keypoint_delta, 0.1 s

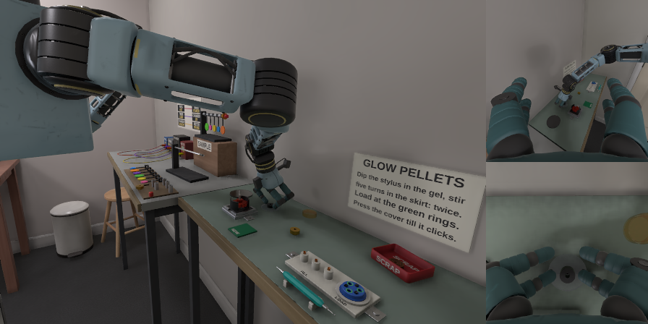R 112 312 752, 28 94 19, 55 0 -84, 29, tips 19 -22 109, 19 23 110, -19 23 109, -19 -23 109. L -223 -65 863, 88 13 -45, -46 4 -89, 112, tips 19 66 131, 19 -66 131, -19 -66 131, -19 66 131. Base. Camera 316, 0 22 97, 100 -2 0

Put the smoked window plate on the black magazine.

R501501500503499494496499505t500505500i500495500m500495500r500505500 L500500500 B500500500
